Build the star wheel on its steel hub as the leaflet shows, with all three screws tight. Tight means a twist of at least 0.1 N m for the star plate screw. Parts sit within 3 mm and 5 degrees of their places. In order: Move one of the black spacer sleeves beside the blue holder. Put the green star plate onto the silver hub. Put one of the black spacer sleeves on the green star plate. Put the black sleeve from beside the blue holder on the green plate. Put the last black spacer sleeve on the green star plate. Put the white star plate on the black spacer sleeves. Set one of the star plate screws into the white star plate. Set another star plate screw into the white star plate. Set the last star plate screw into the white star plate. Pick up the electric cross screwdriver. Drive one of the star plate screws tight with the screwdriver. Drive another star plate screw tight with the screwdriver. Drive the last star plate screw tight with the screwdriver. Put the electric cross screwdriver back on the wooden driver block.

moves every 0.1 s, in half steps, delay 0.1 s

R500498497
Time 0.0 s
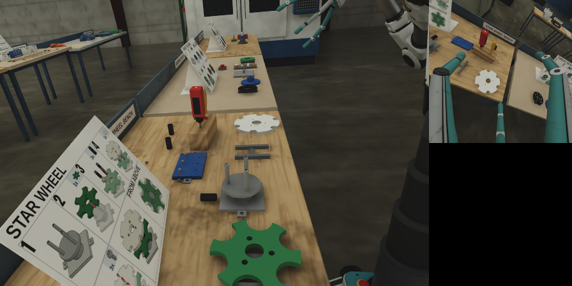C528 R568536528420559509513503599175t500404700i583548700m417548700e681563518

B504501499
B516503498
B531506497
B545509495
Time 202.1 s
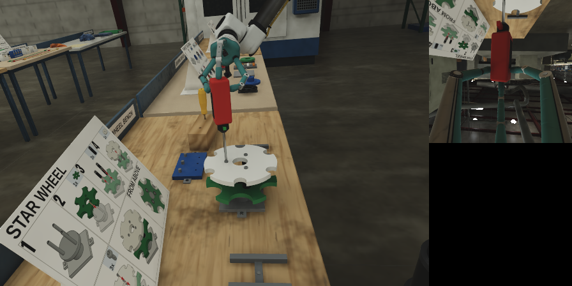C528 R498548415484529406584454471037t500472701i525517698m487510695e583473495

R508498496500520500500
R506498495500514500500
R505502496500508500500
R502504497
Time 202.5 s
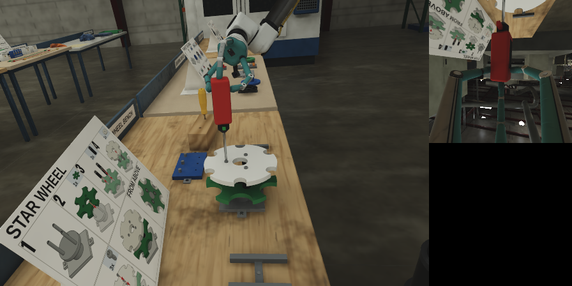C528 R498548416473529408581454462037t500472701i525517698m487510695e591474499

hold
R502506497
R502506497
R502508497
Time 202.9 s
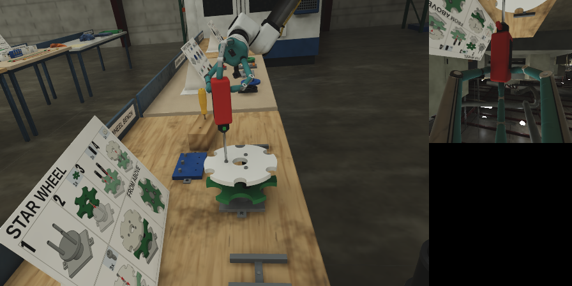C528 R498548415473528408580454462038t500472702i525518698m486510695e591475500

hold
hold
hold
hold
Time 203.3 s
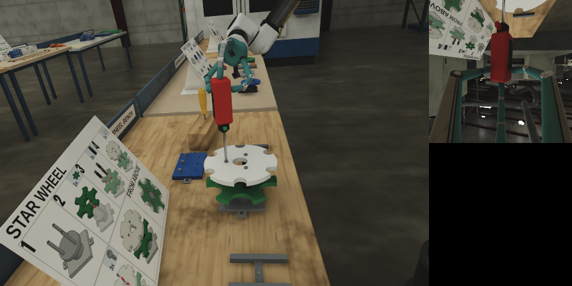C528 R499548415474528408581455463039t500471702i526518697m487511695e591475499

hold
hold
hold
R501504498
R501500498
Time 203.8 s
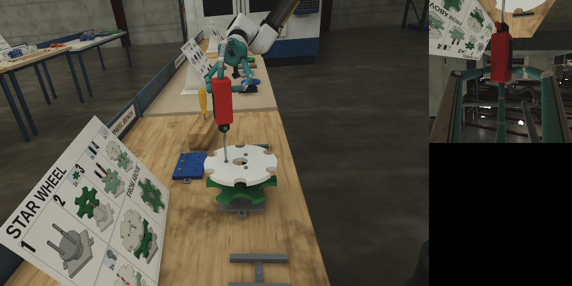C528 R499548415474528408581455464039t500471702i526518697m487511695e590475499

R500496500501502498500
R498496499501496498500
R496496499501488498500
R496496499500482500500
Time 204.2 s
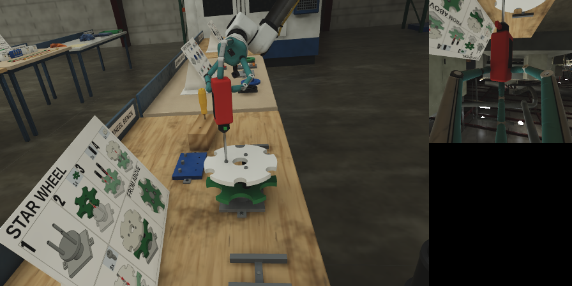C528 R499548415475529407581454464039t500471702i527518698m488510695e590474499

R494496498500480500500
R495496496500478500500
R498494496502482501500
R500494497502486501500
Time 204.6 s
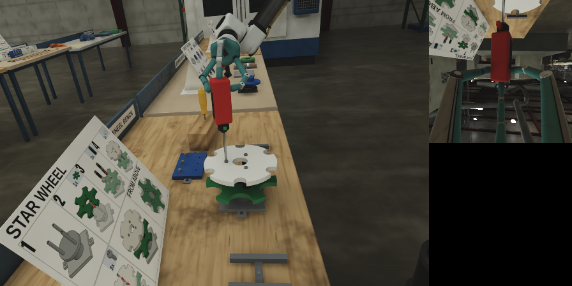C528 R498548416487529405585454474037t500472702i525517698m487510695e582474494

R500492497i484488495
R502490497
R502488497
R504486498
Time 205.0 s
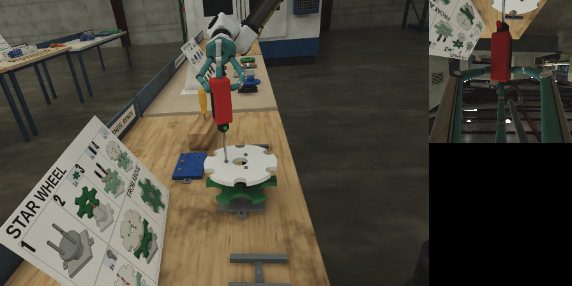C528 R498548415493529405587454479037t500472702i526517698m488510695e579474492

R502490497500498500500
hold
hold
R502496497
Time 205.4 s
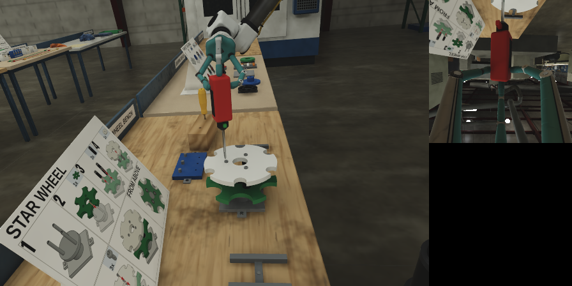C528 R498547415494529405587454480037t500472702i526517698m488510695e579473492

hold
hold
hold
hold
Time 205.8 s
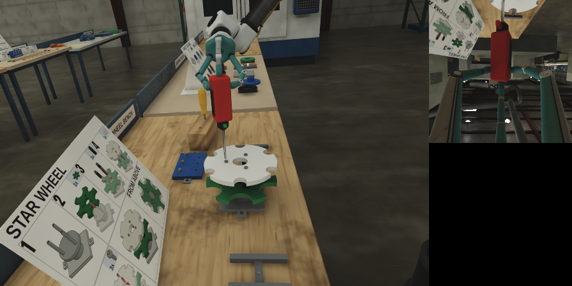C528 R498546415494529405587454480037t500472702i526517698m488510695e579473492

R504498495
hold
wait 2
R501466508503506500500
R499440522507514498500
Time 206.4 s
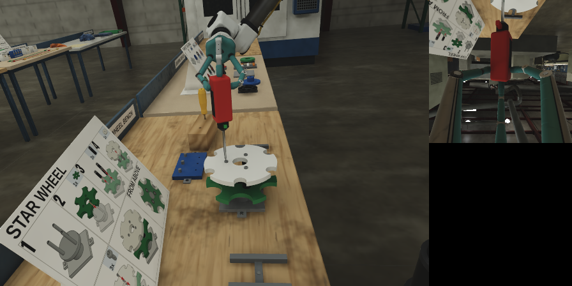C528 R498547415494529405587454480037t500472702i526517698m488510695e579473492

R491432551514532495500
R488450576519548495500
R480468595518562496500e613464536
R478476601512568497500
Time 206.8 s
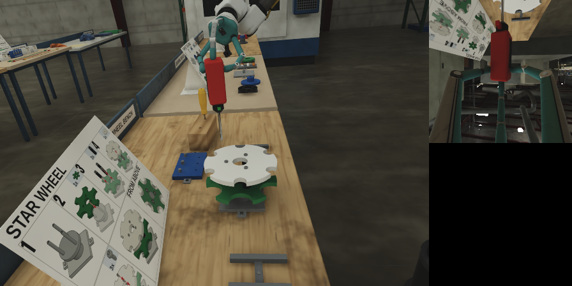C528 R495538426475538411579455459037t500472702i526517698m488510695e590466495

R477482603507572498500
R478486601503572500500
R480492603502572501500
R481498601500572500500
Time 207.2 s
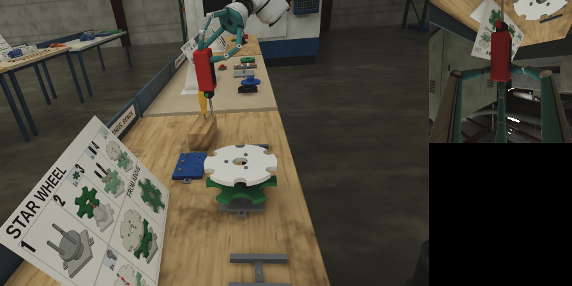C528 R488535446440541431553456428037t500472702i526517698m488510695e611465502

R481506601498572499500
R481514598500572497500
R483524595501572498500
R487530593501572498500e536632522
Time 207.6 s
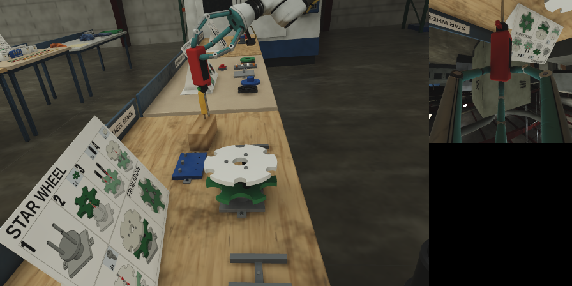C528 R483537466417541462518456412037t500472702i526517698m488510695e628479509

R490536596502574501500e513590512
R489536597504574505500
R488536589505570514500
R488538579504564518500
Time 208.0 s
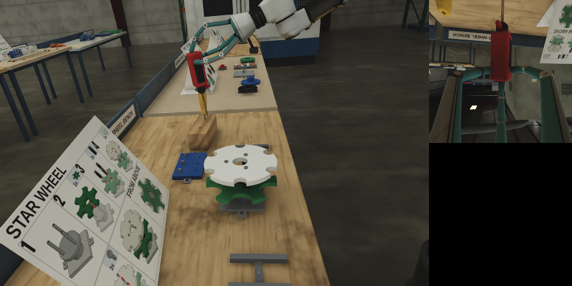C528 R480545486409541502478457412037t500472702i526517698m488510695e631496512

R491542561503550520500e436488494
R493544542501534518500e438482493
R497544520502518511500e450480492
R502540507e465484493
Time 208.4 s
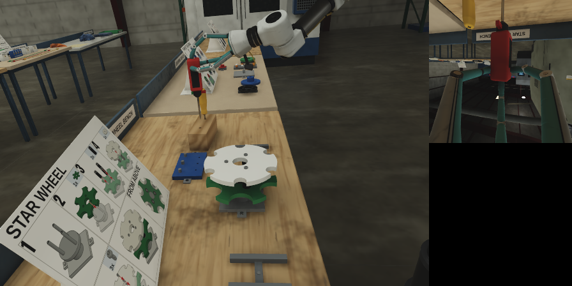C528 R478552499409531529459455421037t500472702i526517698m488510695e620493511

R504526498e482490497
R504510498e491496498
hold
hold
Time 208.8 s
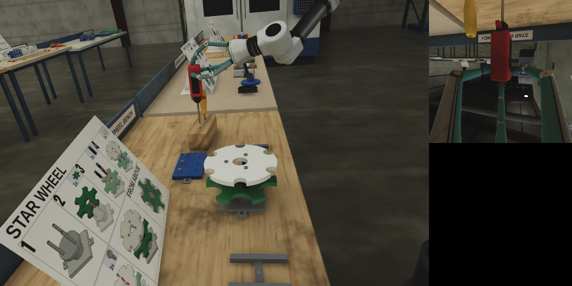C528 R478557500410530531458455421037t500472702i526517698m488510695e615491510

hold
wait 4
R502492497
hold
hold
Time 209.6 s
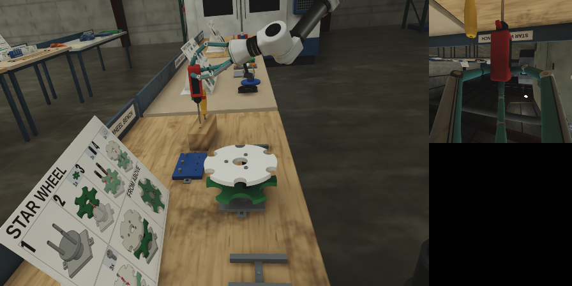C528 R478557500410530531458455421037t500472702i526517698m488510695e614490510

hold
R502502494499500502500
R502510494e490498497
R501514496e484492495
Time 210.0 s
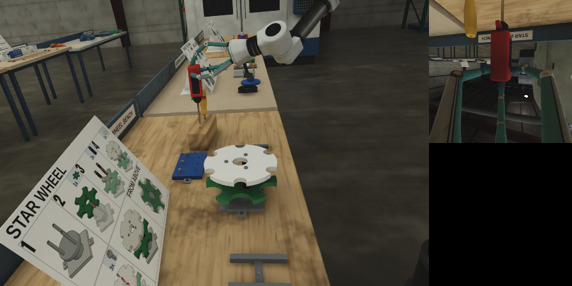C528 R478557500410530531458454422037t500472702i526517698m488510695e614490510

R501514496e484490495
R501512496e484492495
R504512495e484494495
hold
